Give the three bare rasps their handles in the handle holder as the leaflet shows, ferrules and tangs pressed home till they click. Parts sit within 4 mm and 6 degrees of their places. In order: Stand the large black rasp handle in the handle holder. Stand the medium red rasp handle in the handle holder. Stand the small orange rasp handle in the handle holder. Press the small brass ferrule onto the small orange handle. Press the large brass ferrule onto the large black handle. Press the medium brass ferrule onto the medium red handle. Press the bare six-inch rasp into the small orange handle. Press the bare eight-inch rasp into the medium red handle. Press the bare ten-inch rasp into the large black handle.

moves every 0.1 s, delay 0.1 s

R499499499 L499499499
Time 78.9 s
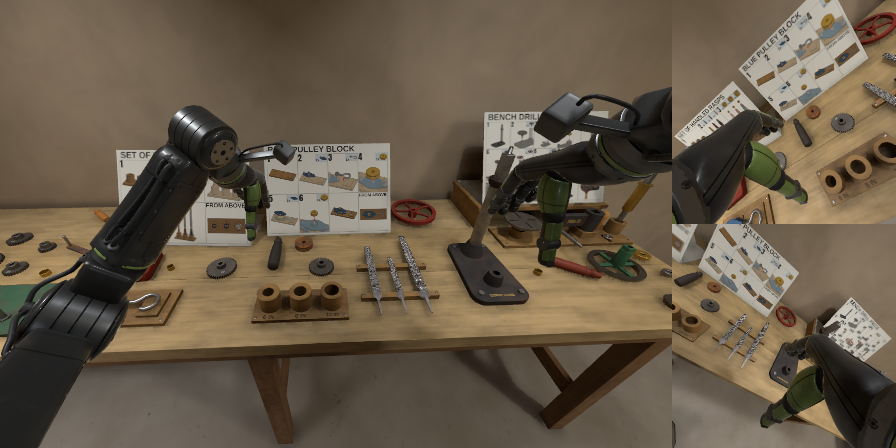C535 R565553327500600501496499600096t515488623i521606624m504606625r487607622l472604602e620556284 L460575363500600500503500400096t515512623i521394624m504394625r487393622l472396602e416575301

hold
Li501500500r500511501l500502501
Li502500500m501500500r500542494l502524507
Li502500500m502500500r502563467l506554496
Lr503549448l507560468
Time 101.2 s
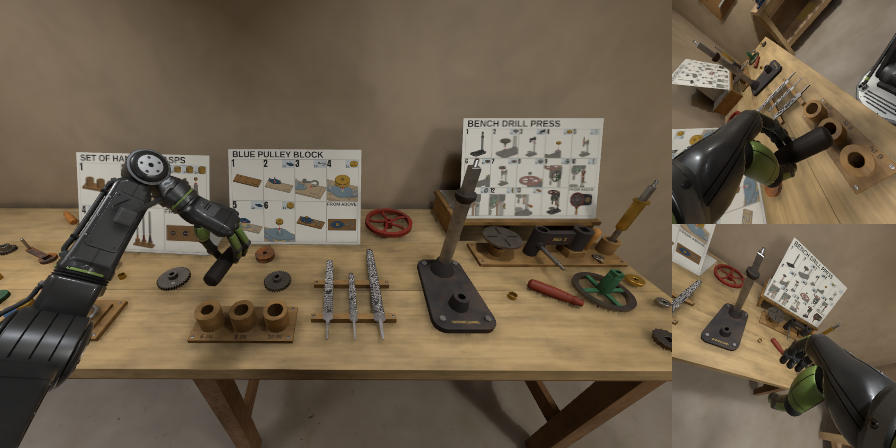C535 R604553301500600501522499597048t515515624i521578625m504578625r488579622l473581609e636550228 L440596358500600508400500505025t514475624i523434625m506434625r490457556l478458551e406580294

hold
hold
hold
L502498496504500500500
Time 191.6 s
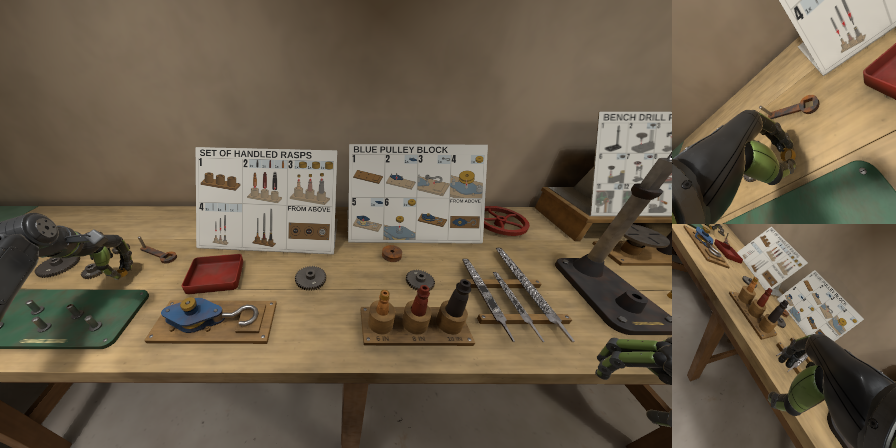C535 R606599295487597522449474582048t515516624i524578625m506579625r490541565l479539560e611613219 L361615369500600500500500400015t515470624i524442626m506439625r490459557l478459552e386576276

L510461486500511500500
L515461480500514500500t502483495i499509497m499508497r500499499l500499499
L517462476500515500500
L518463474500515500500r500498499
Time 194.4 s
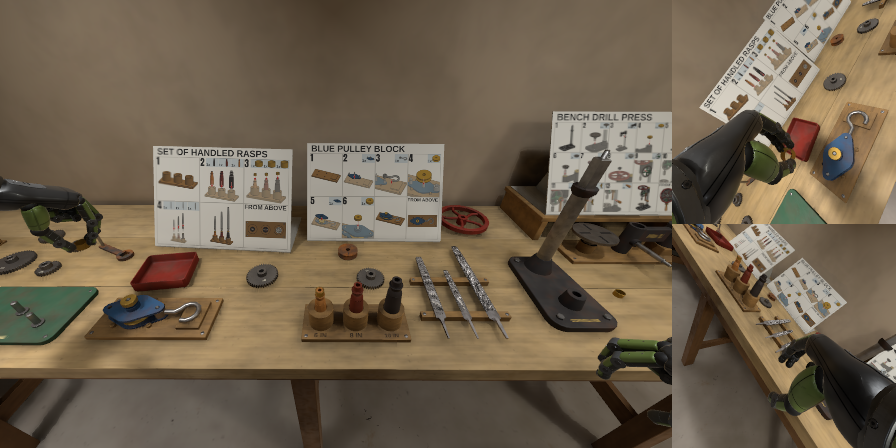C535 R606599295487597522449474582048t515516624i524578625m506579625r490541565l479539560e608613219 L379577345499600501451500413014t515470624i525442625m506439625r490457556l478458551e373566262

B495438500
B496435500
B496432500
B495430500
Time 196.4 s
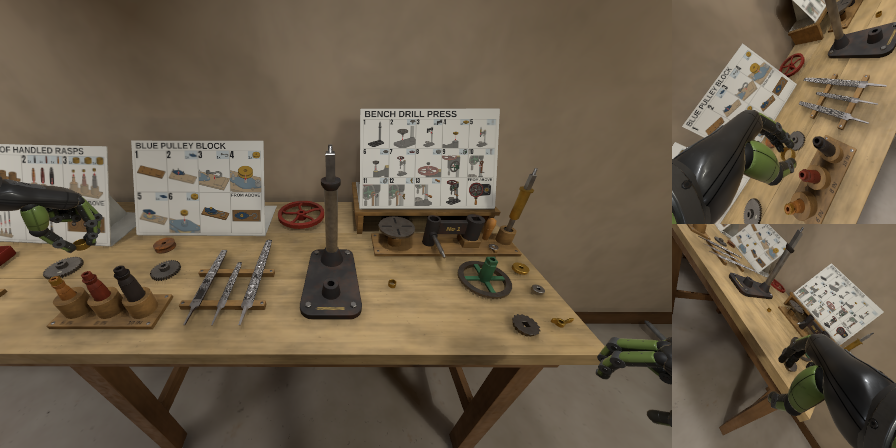C535 R605599295487597522449474582048t515516624i524578625m506579625r490541565l479539560e609613219 L379577345499600501451500413014t516470624i525442626m506439625r490457556l478458551e373566262

B498472500
B498478500
B499483500
B500489500
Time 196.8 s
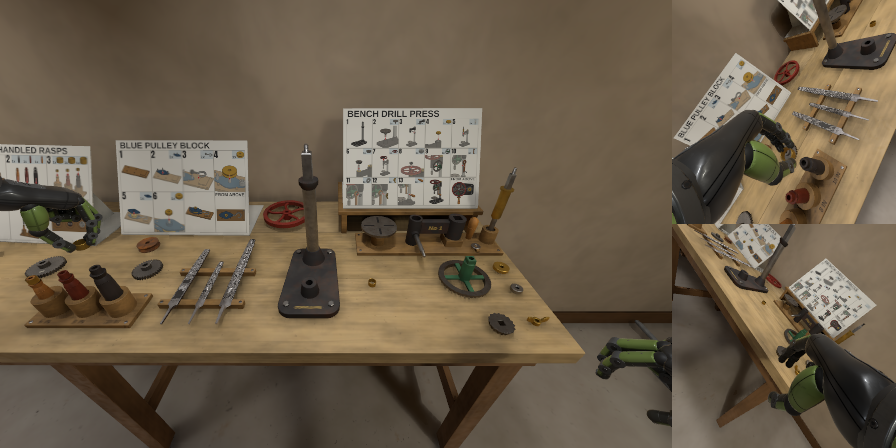C535 R605599295487597522449474582048t515516624i524578625m506579625r490541565l479539560e611613219 L379577345499600501451500413014t516470624i525442626m506439625r490457556l478458551e375566262

Lt501484495
hold
hold
hold
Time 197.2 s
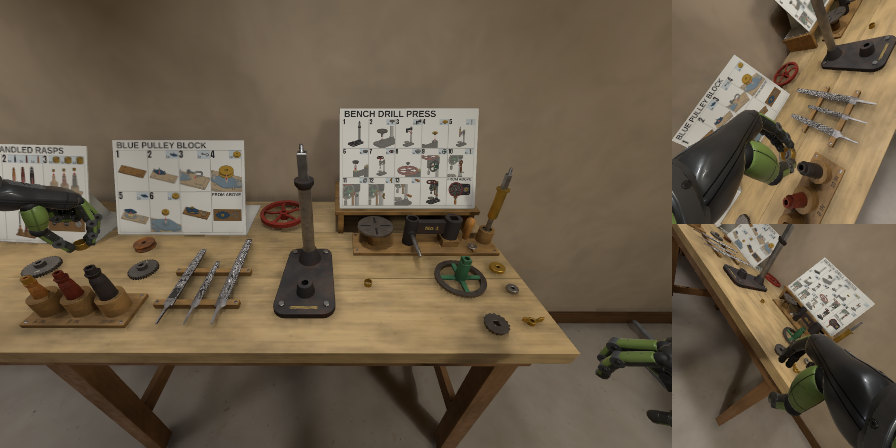C535 R606599295487597522449474582048t515516624i524578625m506579625r490541565l479539560e612613219 L379577345499600501451500413014t516470624i525442626m506439625r490457556l478458551e376566262

hold
hold
L496506500
L491514500
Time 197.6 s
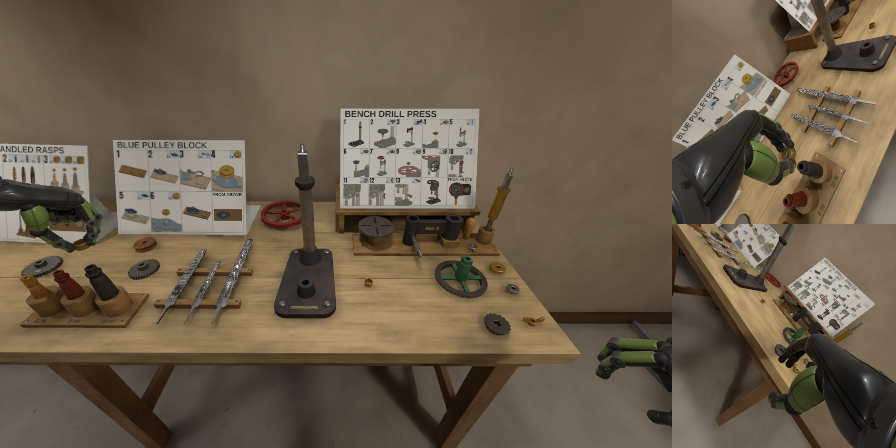C535 R606599295487597522449474582048t515516624i524578625m506579625r490541565l479539560e611613219 L378578345499600501451500413014t516470624i525442626m506439625r490457556l478458551e376566262

L491517500
L494515500
L497508500
hold
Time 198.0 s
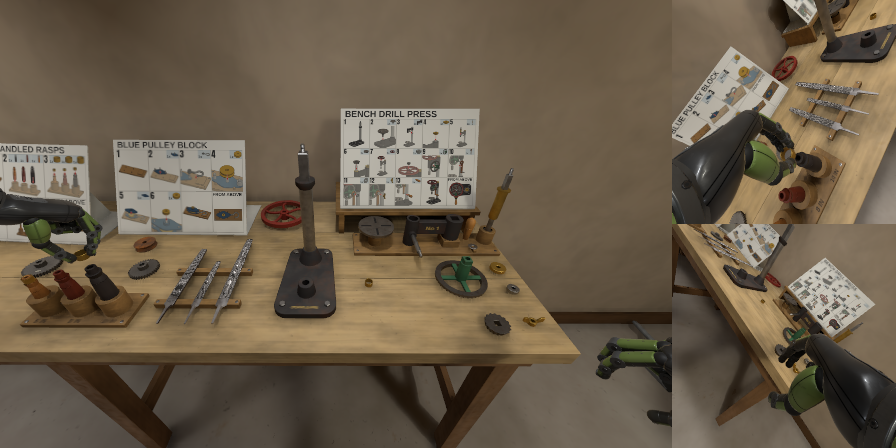C535 R606599295487597522449474582048t515516624i524578625m506579625r490541565l479539560e611613219 L375584345499600501451500413014t516470624i525442626m506439625r490457556l478458551e375568260

hold
L501500500
hold
hold
hold
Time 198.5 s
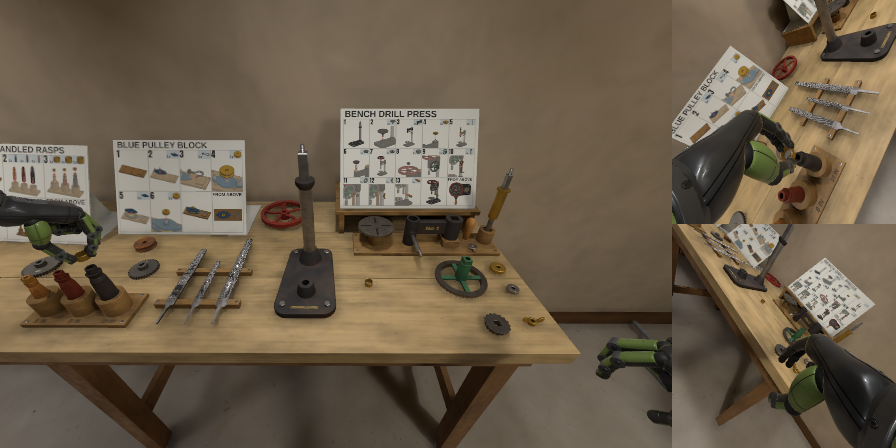C535 R606599295487597522449474582048t515516624i524578625m506579625r490541565l479539560e611613219 L375584345499600501451500413014t516470624i525442626m506439625r490457556l478458551e375568260

L501501498503500501500
L502503495506500502500
L503504492508500503500
L504505492509500503500
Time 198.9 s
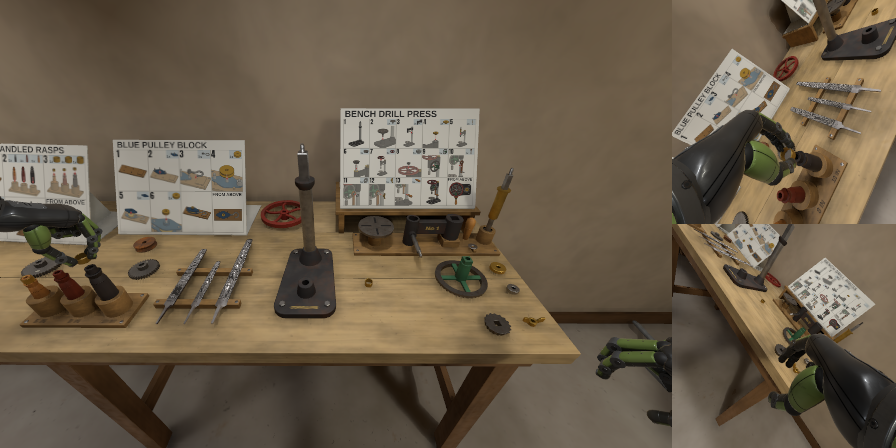C535 R606599295487597522449474582048t515516624i524578625m506579625r490541565l479539560e611613219 L376586344496600508451505413014t516470624i525442626m506439625r490457556l478458551e373568253

L503505493508500502500
L503503495507500501500
L503501498
L501500499
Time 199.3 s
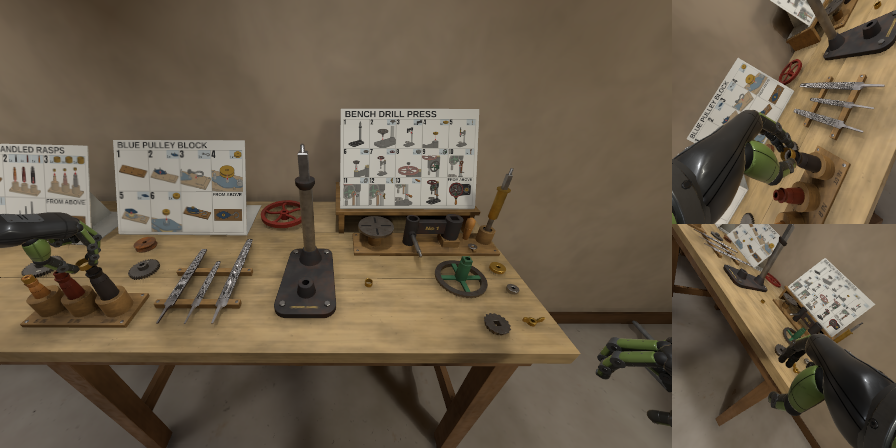C535 R606599295487597522449474582048t515516624i524578625m506579625r490541565l479539560e611613219 L377588342494598518450512414014t516470624i525442626m506439625r490457556l478458551e370565244

L500500500
hold
hold
L500500501
L500501502
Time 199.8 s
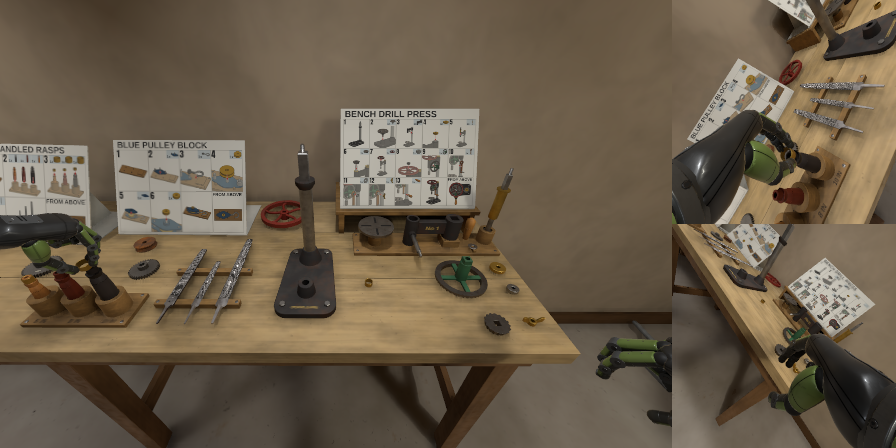C535 R606599295487597522449474582048t515516624i524578625m506579625r490541565l479539560e611613219 L377588342494598518450513414014t516470624i525442626m506439625r490457556l478458551e370565243

L499503502501500501500
L499503503
L499502503
L499501502
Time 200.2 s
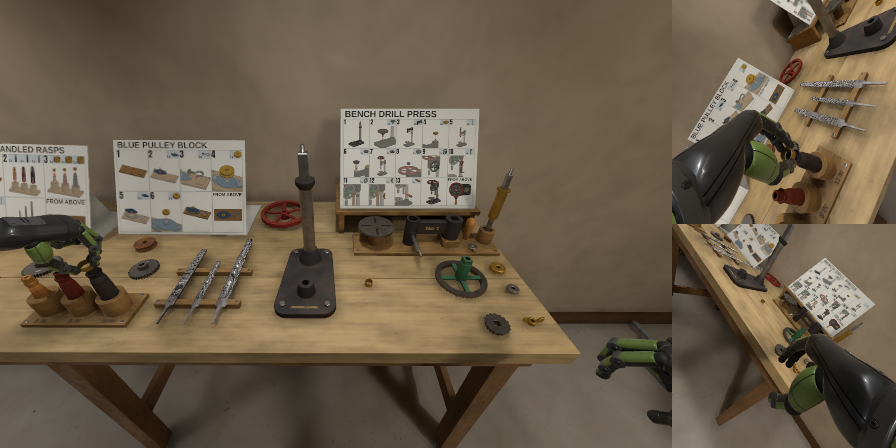C535 R606599295487597522449474582048t515516624i524578625m506579625r490541565l479539560e611613219 L376589343493598519450513414014t516470624i525442626m506439625r490457556l478458551e371566244

L499501502t500484496i497509497
L500501502
L500502503
L499502503
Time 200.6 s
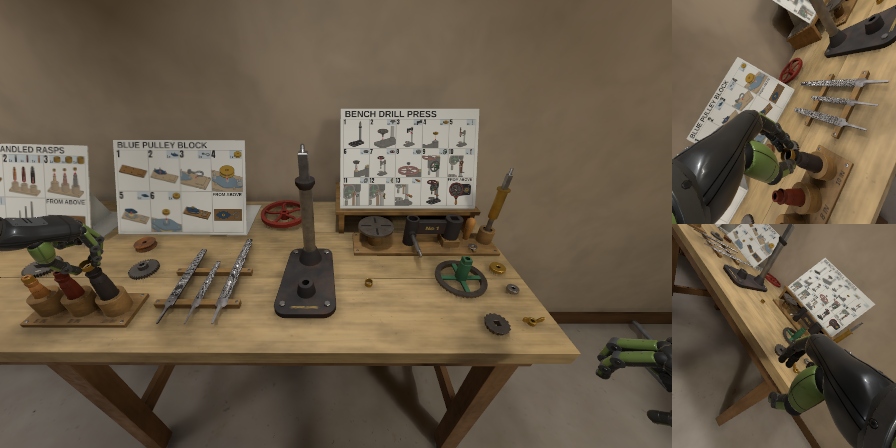C535 R606599295487597522449474582048t515516624i524578625m506579625r490541565l479539560e611613219 L376590344493598519450513414014t514470624i524443626m506439625r490457556l478458551e371567245

L499502502498500499500
L499501502495500498500
L500501503493500497500
L500501503491500496500
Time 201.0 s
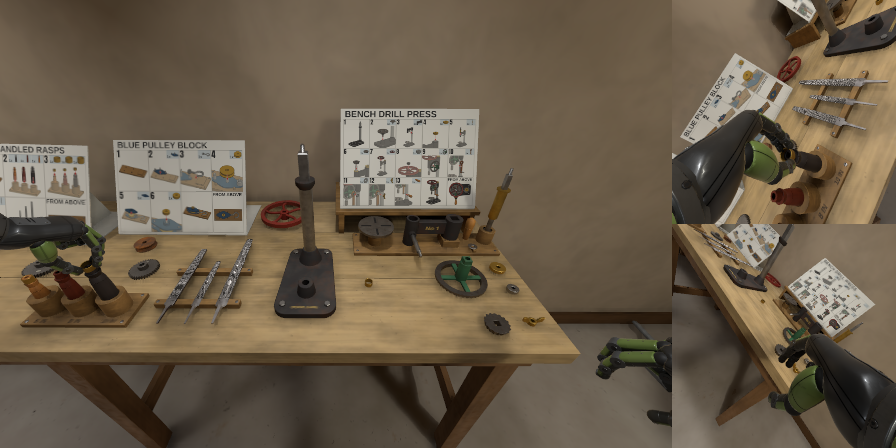C535 R606599295487597522449474582048t515516624i524578625m506579625r490541565l479539560e611613219 L376591345496599513451509414014t514470624i524443626m506439625r490457556l478458551e372569249

L500502502491500496500t502483495
L500502502491500497500
L500502501493500498500
L501503500
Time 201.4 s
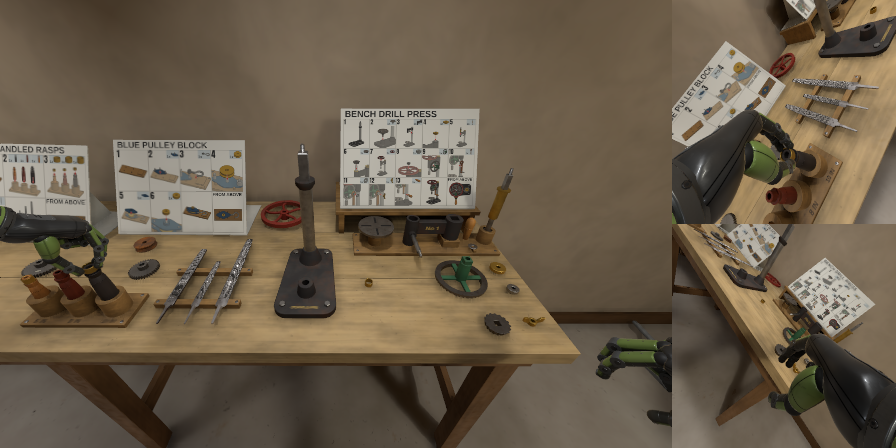C535 R606599295487597522449474582048t515516624i524578625m506579625r490541565l479539560e611613219 L376592345502600500451501413014t514470624i524443626m506439625r490457556l478458551e375570257

L500503500
L500502499
L500499500
hold
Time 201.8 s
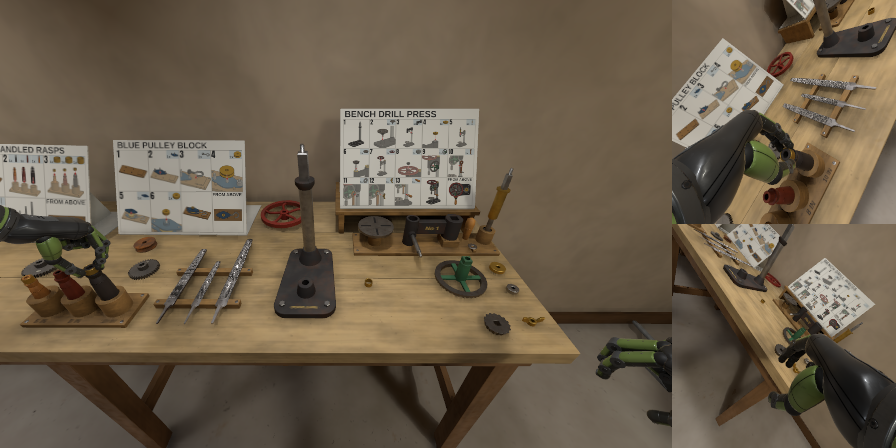C535 R606599295487597522449474582048t515516624i524578625m506579625r490541565l479539560e611613219 L376593345502600500451500413014t514470624i524443626m506439624r490457556l478458551e375570257

hold
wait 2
Lt503483494i499508497m500507497
Lt502489497i499505498m500504498
Lt500498500i500501500m500501500
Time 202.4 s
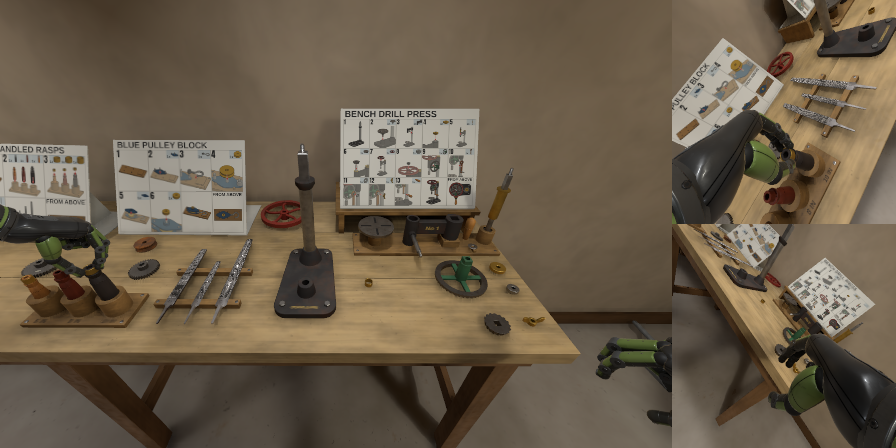C535 R606599295487597522449474582048t515516624i524578625m506579625r490541565l479539560e611613219 L376593345502600500451500413014t514470624i524442626m506439625r490457556l478458551e375570257

Lt499502500i499498500m500499500
Lt500504500i499497500m500497500
Lt500507500i499489500m500492500r500501501l500501501
Lt501507500i500487499m500491500r500501502l501503503
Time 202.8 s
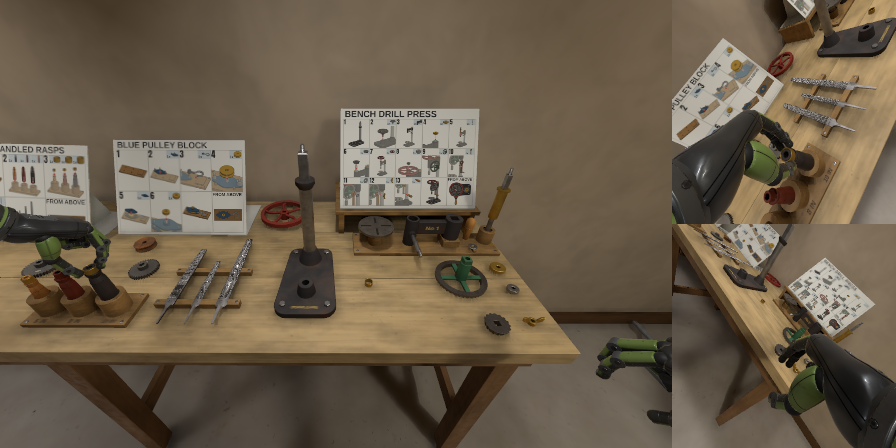C535 R606599295487597522449474582048t515516624i524578625m506579625r490541565l479539560e611613219 L376593345502600500451501413028t514476624i523434626m506432625r490457556l478459551e375570257

Lt501503500i500491499m500495500r500502506l500501504
Lt501500500i500497500r500501504l501502504
Li500501500r500501507l501501505
Lt500499500r500501505
